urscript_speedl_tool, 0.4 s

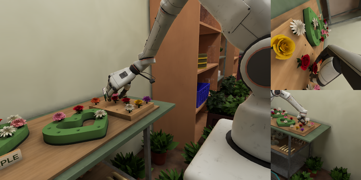R -133 244 844, -37 78 50, -80 0 -60, 28, tips 21 32 176, 22 102 178, 9 62 104, -14 57 92, -30 56 83. Base. Camera 318, -1 24 97, 100 6 0

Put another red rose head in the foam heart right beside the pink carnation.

speedl(in_tool([-0.024, 0.004, -0.031, 0.00, 0.00, 0.00]), a=5)
rq_move(237)
set_thumb([0.000, 0.012, -0.002])
set_index([0.001, -0.012, -0.002])
set_middle([0.000, 0.001, -0.010])
set_ring([0.000, -0.001, -0.007])
set_little([0.003, 0.001, -0.009])
set_base([0.000, 0.000, 0.000])
